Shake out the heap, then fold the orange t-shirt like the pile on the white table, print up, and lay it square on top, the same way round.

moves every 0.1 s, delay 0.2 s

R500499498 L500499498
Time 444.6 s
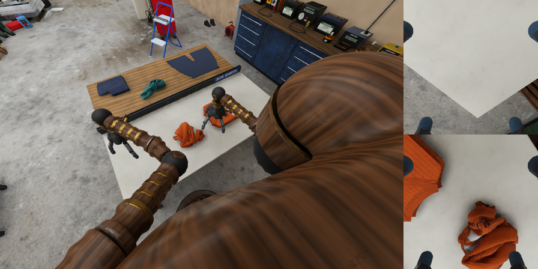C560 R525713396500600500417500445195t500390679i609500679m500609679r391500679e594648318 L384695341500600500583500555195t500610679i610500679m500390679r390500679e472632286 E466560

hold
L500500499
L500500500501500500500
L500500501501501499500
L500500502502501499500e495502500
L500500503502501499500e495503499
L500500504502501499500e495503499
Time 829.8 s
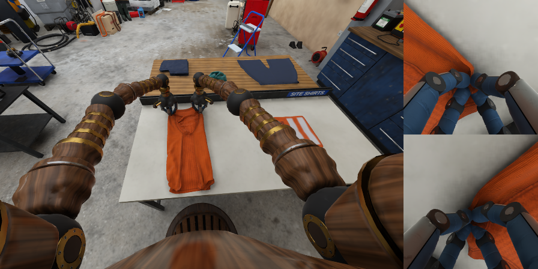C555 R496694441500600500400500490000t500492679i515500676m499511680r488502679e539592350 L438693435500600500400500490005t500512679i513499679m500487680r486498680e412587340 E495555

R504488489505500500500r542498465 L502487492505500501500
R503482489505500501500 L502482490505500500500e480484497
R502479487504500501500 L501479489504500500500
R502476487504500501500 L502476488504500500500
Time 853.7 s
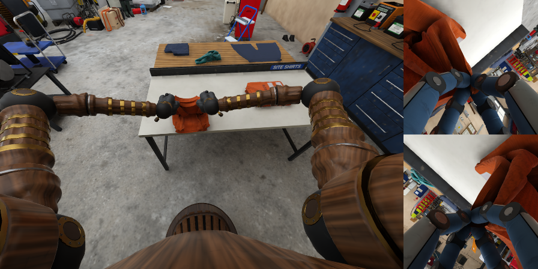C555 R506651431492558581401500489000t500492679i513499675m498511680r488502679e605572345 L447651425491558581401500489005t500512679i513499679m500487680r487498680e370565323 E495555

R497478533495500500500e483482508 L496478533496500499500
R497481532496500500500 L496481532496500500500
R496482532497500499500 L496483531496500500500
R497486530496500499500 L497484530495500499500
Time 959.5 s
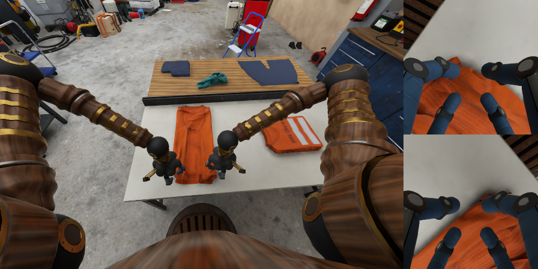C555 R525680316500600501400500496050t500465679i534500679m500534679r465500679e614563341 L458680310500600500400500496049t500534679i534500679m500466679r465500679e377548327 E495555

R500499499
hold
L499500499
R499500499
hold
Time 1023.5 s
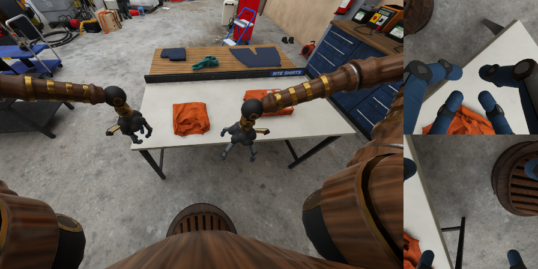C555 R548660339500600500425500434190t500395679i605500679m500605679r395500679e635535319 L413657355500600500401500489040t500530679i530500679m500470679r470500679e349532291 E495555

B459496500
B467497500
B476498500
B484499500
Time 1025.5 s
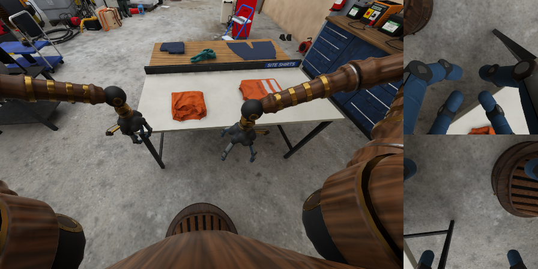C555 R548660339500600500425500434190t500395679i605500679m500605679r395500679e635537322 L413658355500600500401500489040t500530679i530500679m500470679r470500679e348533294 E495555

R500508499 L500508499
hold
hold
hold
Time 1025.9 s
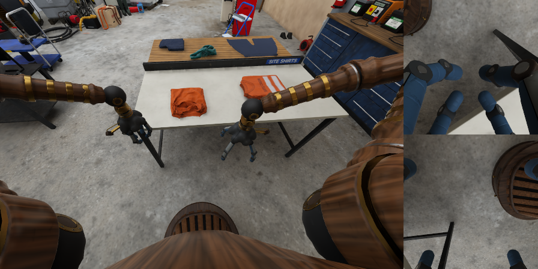C555 R548660339500600500425500434190t500395679i605500679m500605679r395500679e635535321 L413657355500600500401500489040t500530679i530500679m500470679r470500679e348531294 E495555

R500500499
Rt500503500i499500500r501500500 Li501500500
R497497508500501500500t500508500i493500500m500494500r507500500 L503498506t500503500i503500500m500497500r498500500
R493494520501503501500t500513500i488500500m500489500r512500500 L507497515501500499500
R490493527501504501500i488500500m500489500r512500500 L509497521t500502500
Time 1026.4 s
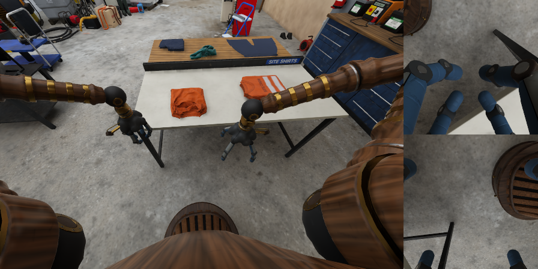C555 R548660339500600500425500434188t500397679i604500679m500604679r396500679e634535322 L413658355500600500401500489040t500530679i530500679m500470679r470500679e349532295 E495555

R490494529501504501500t500506500i489500500m500490500r512500500e490501509 L509497522501500499500
R490494528501503502500t500504500i488500500m500489500r512500500e490501509 L509496522e511504515
R490493526501503502500t500504500i488500500m500489500r512500500e492503508 L509496521502500500500
R491493526501504502500t500506500i488500500m500489500r512500500e493504508 L509496521502499499500
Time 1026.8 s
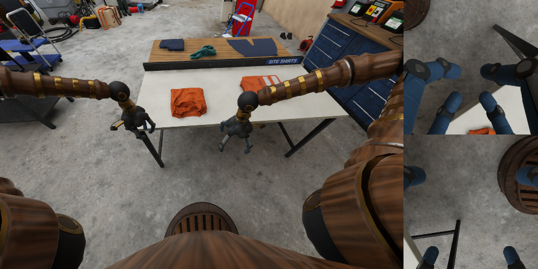C555 R543657351499600501421500439161t500409679i588500679m500590679r411500679e631535325 L417656365502600501401502489045t500532679i532500679m500467679r468500679e352534300 E495555

R491495526501504501500t500508500i488500500m500489500r512500500e490505510 L509497520502499499500
R490496526501504501500t500509500i488500500m500489500r512500500e490506510 L508497520
R490496526501504501500t500509500i488500500m500489500r512500500e490506510 L508498520502500499500
R491495525501503502500t500509500i488500500m500488500r512500500e491506509 L508498519
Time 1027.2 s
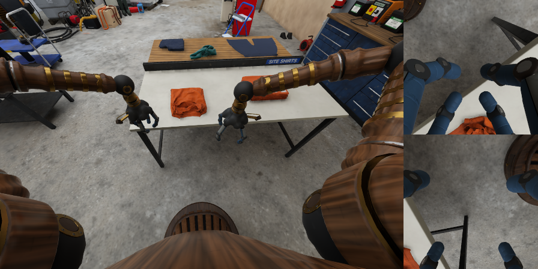C555 R539655363497600502418499443139t500418679i573500679m500576679r427500679e627536329 L420655375503600503401503489046t500532679i532500679m500467679r468500679e356536305 E495555

R491495525501503502500t500509500i488500500m500488500r512500500 L508497519
R492496524501504501500t500510500i488500500m500488500r512500500 L508497519502500499500
R491497523502504501500t500512500i488500500m500487500r512500500 L508498518
R491497523502504501500t500512500i488500500m500487500r512500500e489506509 L507498517502500499500
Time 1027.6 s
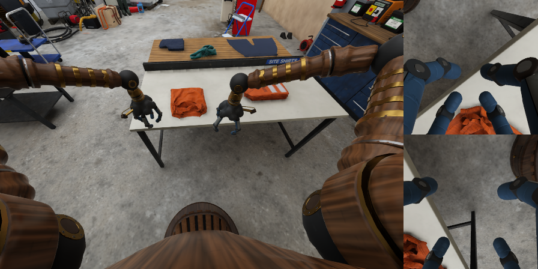C555 R535653375495600503415497448113t500430679i559500679m500562679r441500679e623539332 L424654384504600504401504489046t500532679i532500679m500467679r468500679e359539310 E495555

R491497523501504501500t500512500i488500500m500487500r512500500e487505510 L508498517
R491497522501503502500t500512500i487500500m500487500r512500500e489507509 L508499517
R491497521502503502500t500513500i487500500m500487500r512500500e489508509 L507499517502500499500
R491498520501504501500t500513500i494500500m500488500r507500500e489509509 L508499516
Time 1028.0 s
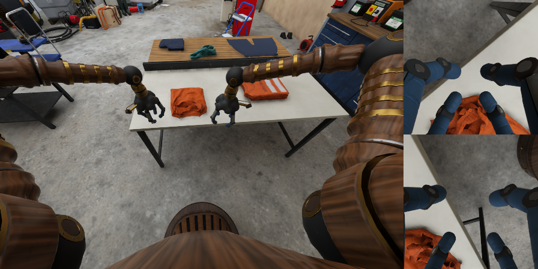C555 R531652386493600504412496453082t500445679i544500679m500547679r456500679e619540335 L428654392505600506401506489046t500532679i532500679m500467679r468500679e363541314 E495555

R491498520501504501500t500513500i494500500m500493500r506500500e488508509 L507498515
R492499520501504502500t500510500i498500500m500497499r502500500e488509509 L507498515501500499500
R492498519501504501500t500508496i484500494m500485493r516500494e489508508 L507498515502499499500
R492498518502504501500t500503500i498500500m500498500r502500500e488507508 L507499515502499499500
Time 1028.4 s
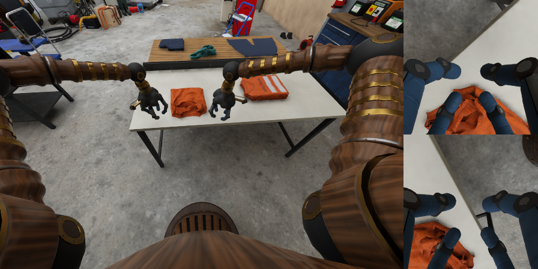C555 R527651395491599506410495458053t500462679i534500679m500534680r465500679e614543339 L431654399506600507401507489046t500532679i532500679m500467679r468500679e366544318 E495555

R492499518502503501500t500505499i494500498m500495498r505500498e487506508 L508499514502500499500
R493499518501503501500t500497502i506500503m500506503r494500503 L507499513
R492499516501504502500t500500501 L506499513502500499500
R492499515501504502500 L506499512
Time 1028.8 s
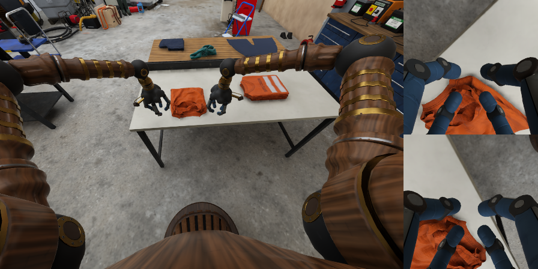C555 R523651404490599507407494463040t500469678i527500677m500528677r472500677e610545342 L434653406508599509401509489046t500532679i532500679m500467679r468500679e370546321 E495555

R492499515501504501500i502500500r499500500 L506499511e511506509
R492499515501503501500 L507499511501500499500e512506510
R492499515501503501500 L506500511e511507509
R493500514501503501500 L506501510
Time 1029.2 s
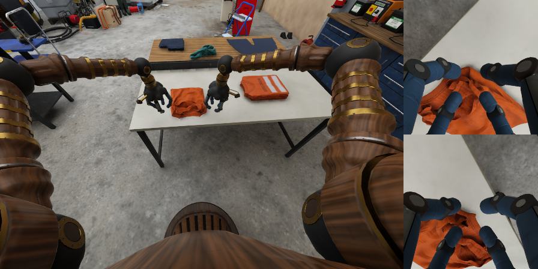C555 R520651410489599508406492468045t500467679i532500679m500532679r468500679e607547343 L436653411509599511401510489046t500532679i532500679m500467679r468500679e372548323 E495555

R492501514501502501500 L506501510501500500500
R493501514501502501500 L506501511502500499500
R493501513501502502500e487508506 L506501511
R493503513501502502500 L505501510
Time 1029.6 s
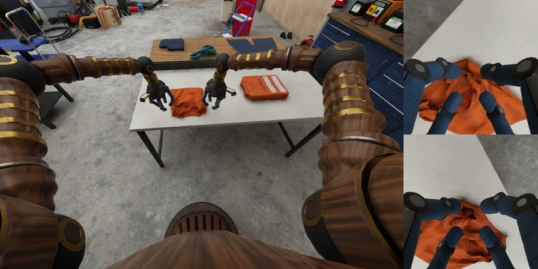C555 R517652417488599509405491471045t500468679i532500679m500532679r468500679e602550346 L439654416510599511401511489046t500532679i532500679m500467679r468500679e376550326 E495555

R493503513501503501500 L506502509
R492503512501503501500 L506503510501499499500
R492504512501502501500 L506504509
R493505512501502501500 L505503509501500499500
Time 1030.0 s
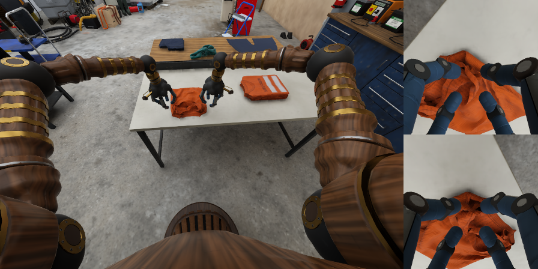C555 R513653424486598511404489475045t500468679i532500679m500532679r468500679e596554349 L442655422511599512401512489046t500532679i532500679m500467679r468500679e380554329 E495555

R493505511501502501500 L506504509e513507507
R494505511501503501500 L505505508501500499500e513508508
R493505511501503501500 L505504508
R493506510501502501500 L505505507
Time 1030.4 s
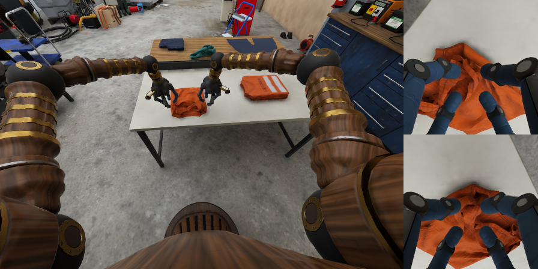C555 R510655430485598512403487478045t500468679i532500679m500532679r468500679e591557350 L444658427513598513402514489046t500532679i532500679m500467679r468500679e384556331 E495555

R493507510501502501500 L505505508501500500500
R494507510501503502500e484510505 L505506507501500499500
R494507509 L505506506501500499500
R494507508501502501500 L504506506
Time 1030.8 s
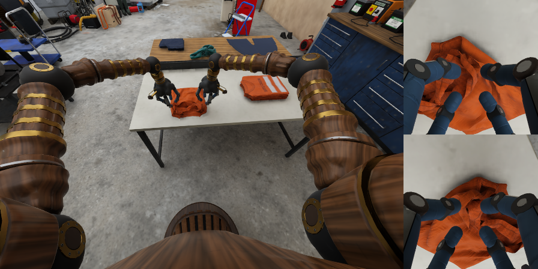C555 R506659435483598513403486482045t500468679i532500679m500532679r468500679e586561352 L446660431513598514402515489046t500532679i532500679m500467679r468500679e388560333 E495555

R493508507501502501500 L505506506501500500500
R494508508501503501500 L505507506501500499500
R494508507501503501500 L505507506
R494509506501502501500 L504506505
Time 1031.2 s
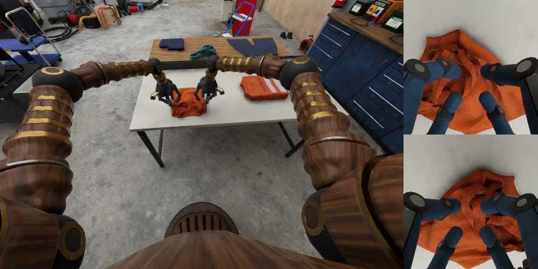C555 R504663440482597514402484485045t500468679i532500679m500532679r468500679e581565353 L448664434514598514402516489046t500532679i532500679m500467679r468500679e391563335 E495555

R494509506501502501500 L504506504501500499500
R496505504501502501500 L503505502
R498501500 L502502500501499500500
hold
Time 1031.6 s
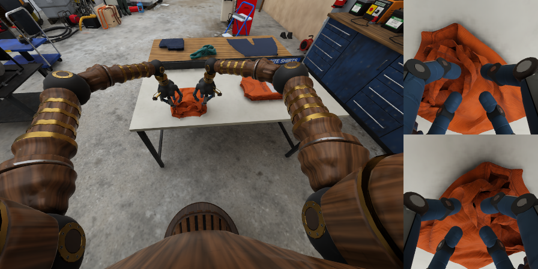C555 R501667443481597515402483488045t500468679i532500679m500532679r468500679e577569353 L450667436516598515402518489046t500532679i532500679m500467679r468500679e393567336 E495555

R501499498
L500498498
hold
R500501499 L500501499
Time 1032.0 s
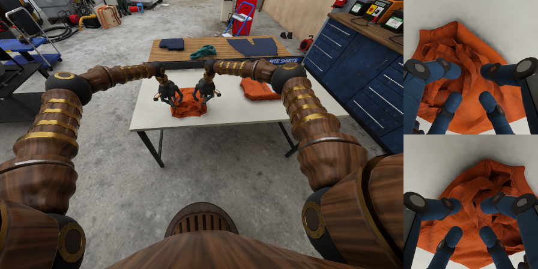C555 R501667443481597516402483489045t500468679i532500679m500532679r468500679e577569353 L450667437515598516402517488046t500532679i532500679m500467679r468500679e393566336 E495555

R499508499 L501507500
R499514499 L502512500
R499515500 L503514501e512512503
R500513500 L502513500e512511504
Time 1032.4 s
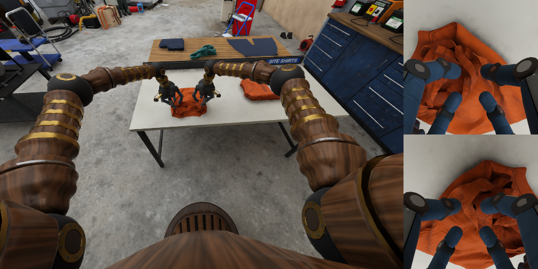C555 R500671443481597515402483489045t500468679i532500679m500532679r468500679e576571353 L451670437516598516402517488046t500532679i532500679m500467679r468500679e394569336 E495555

R499511499 L502510500e511511503
R499508499 L501507500
R499505499 L501504500
R500503499 L501503499
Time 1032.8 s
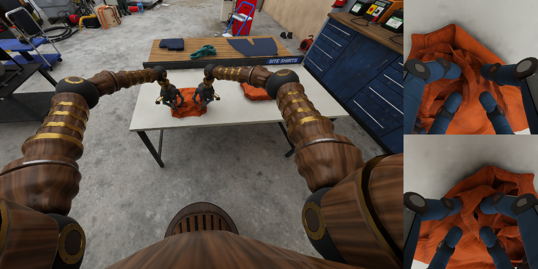C555 R500676444481597515402483489045t500468679i532500679m500532679r468500679e574575353 L451676438516598516402517488046t500532679i532500679m500467679r468500679e397572337 E495555

R500501499
hold
Rt500502500i499500500m500498500r501500500 Lt500499500i498500500m500502500r502500500
Rt500505500i495500500m500495500r505500500 Lt500495500i494500500m500506500r506500500
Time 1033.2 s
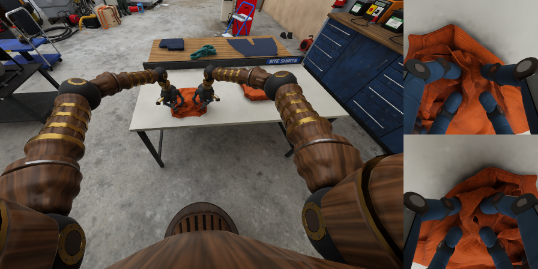C555 R500678444481597515402483489045t500468679i532500679m500532679r468500679e574576353 L451677438516598516402517488046t500532679i532500679m500467679r468500679e397572337 E495555

Rt500505500m500495500 Lt500495500
Rt500505500i495500500m500494500r505500500 Lt500495500i494500500m500506500r506500500
Rt500505500i495500500m500494500r505500500 Lt500495500i494500500m500506500r507500500
Rt500505500i495500500m500494500r505500500 Lt500495500i494500500m500506500r506500500
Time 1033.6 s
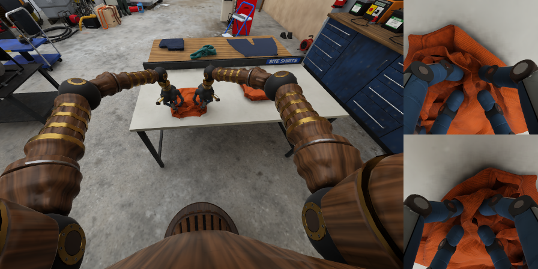C555 R500678444481597516402483489035t500473679i528500679m500527679r473500679e574576353 L451677438515598516402517488035t500527679i527500679m500473680r474500680e397572337 E495555

Rt500506500i495500500m500494500r505500500 Lt500495500i494500499m500507499r507500499
Rt500506500i494500500m500494500r505500500 Lt500494500i493500499m500507499r507500499
Rt500506500i494500500m500493499r506500500 Lt500494499i494500499m500506499r506500499
Rt500506500i494500500m500493499r506500500 Lt500494500i495500500m500506500r506500500
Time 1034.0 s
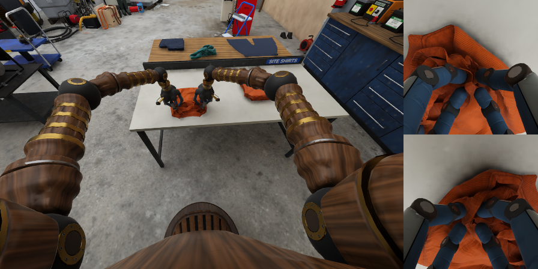C555 R500678444481597516402483489021t500480679i522500679m500521680r478500679e574576353 L451677438515598516402517488021t500521679i520500679m500481679r482500679e397572337 E495555

Rt500506499i493500499m500493499r506500499 Lt500495500i495500500m500506500r506500500
Rt500506499i493500499m500494499r507500499 Lt500495500i494500500m500506500r506500500
Rt500506499i492500498m500494499r506500499 Lt500493499i493501499m499508499r507500499
Rt500506500i492499499m500494500r506500500 Lt500493499i492501499m499509498r509499499
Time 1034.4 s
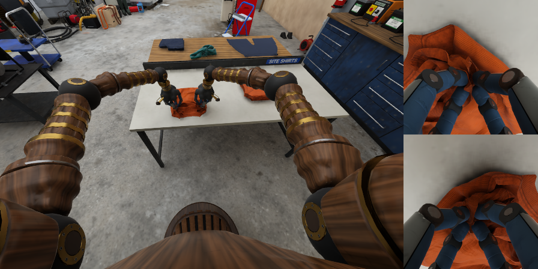C555 R500678444481597516402483489008t500486679i517501680m500514680r485500679e574576353 L451677438516598516402517488012t500516680i516499680m501485681r486501680e397572337 E495555

Rt500507499i496499498m500493499r506500499 Lt500496498i496501498m499511499r510499500
Rt500502498m500491500r507500499 Lt500493497i491501496m499510495r511499497
Rr509500500 Lt500481489i473502484m498528482r527499481
Rm499496497r509501500 Lt500470481i459502470m497542466r540498465
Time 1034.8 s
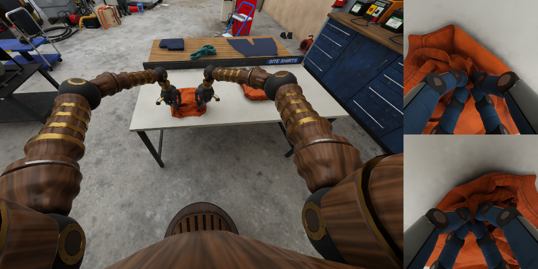C555 R500678444481597516402483489004t500489681i516502681m500512681r488500681e574576353 L451677438516598516402517488008t500514681i515498681m502486684r489502684e397572337 E495555

Rt500505498i494499497m499491496r512501497 Lt500466476i453502461m497548458r547498457
Rt500517490i477499486m499474484r524501482 Lr547497458
Rt500527482i463499473m499459470r538501467 Lr546498459
Rt500533476i456498464m498452459r545501457 Lm497548459
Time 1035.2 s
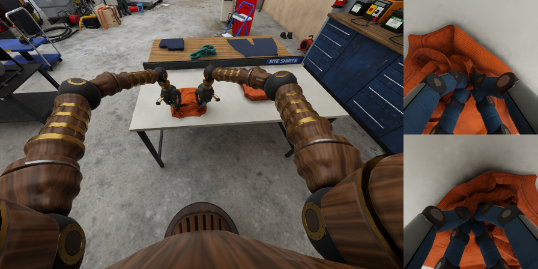C555 R500677444481597516402483489001t500488680i515502680m502509682r492499683e574576353 L451677438516598516402517488004t500511680i513497680m503488681r490502681e397572337 E495555

Rr544500459
hold
Rr544500461
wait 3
R501496497502500500500e498497501 L500496497502500500500
R502493495504501501500 L500493495504500501500
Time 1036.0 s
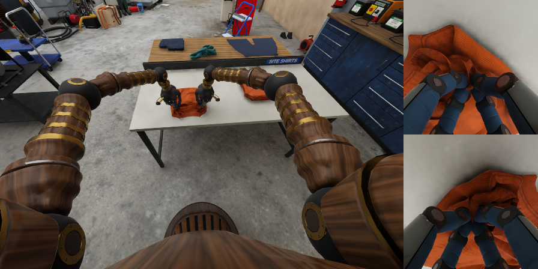C555 R500678444481597516402483489000t500489679i514502679m502508682r492500680e574576353 L451677438516598516402517488004t500511680i513497680m503488681r490502681e397572337 E495555

R502490494505501501500 L500491493505499501500
R502491493504501501500 L500491493505499500500
R501492494504500500500 L500493494505499500500
R501493495504500500500 L500494495504499500500
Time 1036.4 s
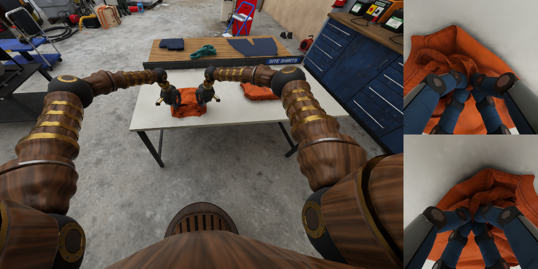C555 R500675442481596521402483489000t500489679i514502679m502508682r492500680e579572353 L451674436514597521402517489004t500511680i513497680m503488681r490502681e393569336 E495555

R501495496 L500495497
R501497498501500501500
hold
hold
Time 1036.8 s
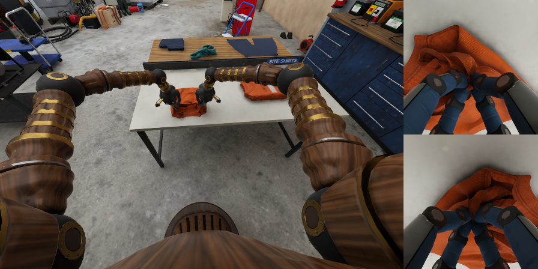C555 R501673441480595525402482488000t500489679i514502679m502508682r492500680e583568352 L451672435514596526402518489004t500511680i513497680m503488681r490502681e389566334 E495555

L500499498
hold
hold
hold
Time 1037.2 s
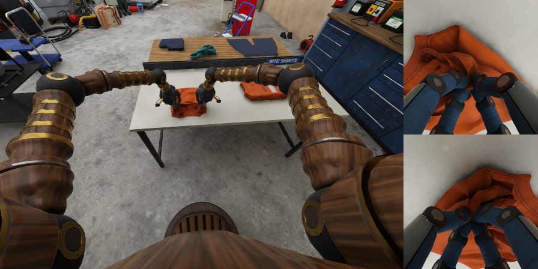C555 R501673441480595525402482488000t500489679i514502679m502508682r492500680e583568352 L451672435514596526402518489004t500511680i513497680m503488681r490502681e389566334 E495555

R502497496503501500500 L500497496503499501500
R503495493505501501500 L499495493506499500500
R503493491506501502500 L499494490508499500500
R503494490506501502500e510492498 L499494490507499500500e492488496
R504496491506501502500 L499496490507499499500
